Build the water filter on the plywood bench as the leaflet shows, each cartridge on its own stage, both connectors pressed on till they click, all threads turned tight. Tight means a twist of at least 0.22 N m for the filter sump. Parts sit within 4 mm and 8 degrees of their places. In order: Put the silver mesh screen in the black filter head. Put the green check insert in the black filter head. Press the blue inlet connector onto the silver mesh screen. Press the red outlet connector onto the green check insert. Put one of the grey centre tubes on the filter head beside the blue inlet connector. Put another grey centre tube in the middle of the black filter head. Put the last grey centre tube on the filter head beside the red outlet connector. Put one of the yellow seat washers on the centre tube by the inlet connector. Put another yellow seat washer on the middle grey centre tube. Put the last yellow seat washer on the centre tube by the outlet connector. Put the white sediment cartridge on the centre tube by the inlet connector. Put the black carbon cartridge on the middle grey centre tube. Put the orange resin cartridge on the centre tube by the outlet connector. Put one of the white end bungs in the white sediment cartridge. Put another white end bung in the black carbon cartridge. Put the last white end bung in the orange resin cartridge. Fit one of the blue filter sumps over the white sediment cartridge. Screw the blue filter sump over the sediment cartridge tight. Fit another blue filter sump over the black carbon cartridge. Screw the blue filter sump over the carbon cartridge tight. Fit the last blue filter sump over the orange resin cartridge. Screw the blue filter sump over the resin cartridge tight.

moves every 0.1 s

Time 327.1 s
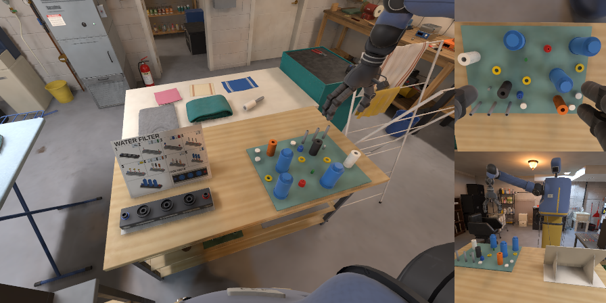C548 R613611404500600500403500475121t500426677i515569678m485569678e672509315 E491548

R512518517501506500500t500507500i500489500m500489500e496505510
R511519518501506500500t500507500i500489500m500489500
R511520518501506500500t500508500i500488500m500488500
R512519518501506500500t500509500i500488500m500488500
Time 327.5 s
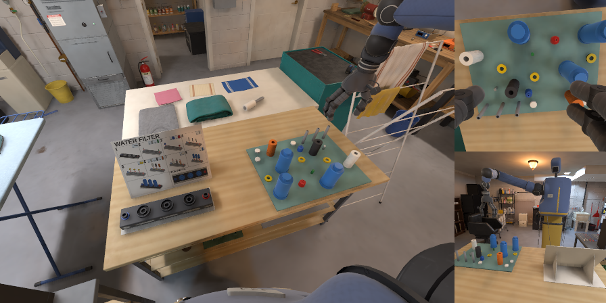C548 R618619412500600499401499483102t500433677i515557678m485557678e669511319 E491548

R513519518501506499500t500509500i500488500m500488500
R512519519501505499500t500509500i500488500m500488500
R511519519501505500500t500509500i500488500m500488500
R511519518501506500500t500509500i500488500m500488500e496519514
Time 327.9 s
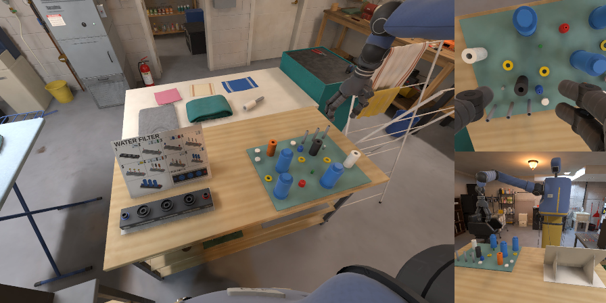C548 R624629421500600499400500492077t500444677i515543678m485543678e666514325 E491548

R512519517501506500500t500511500i500488500m500488500
R513520518501506500500t500511500i500487500m500487500
R512519518501506499500t500512500i500494500m500494500
R511519518501506499500t500512500i500494500m500494500e493520515
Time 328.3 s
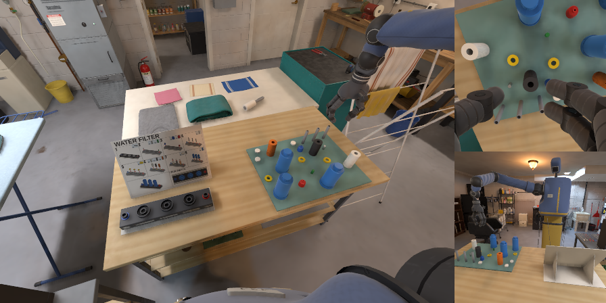C548 R630638429499600499400499501049t500457677i515528678m485528678e663520332 E491548

R510520517501506500500t500513500i500497500m500497500e494523514
R511522516501505500500t500505500i500499500m500499500
R510521516501505499500t500508498i500493498m500493498
R510522516501505499500t500504500i500499500m500499500
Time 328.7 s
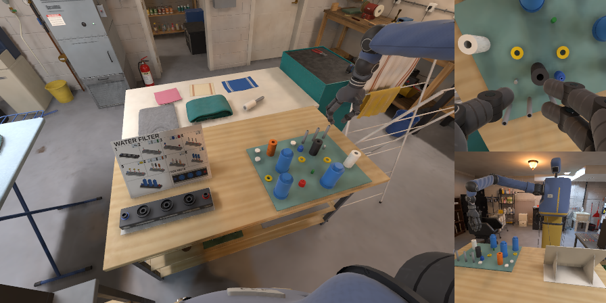C548 R636649438500600499401500511032t500469677i515524678m485524678e659527338 E491548

R509523515501505500500t500508498i500495499m500495499e491524515
R509523514501505500500t500515495i500490497m500490497e492528514
R509524513501504500500t500501500i500502500m500502500e489522515
R508525512501504499500t500496502e486519517
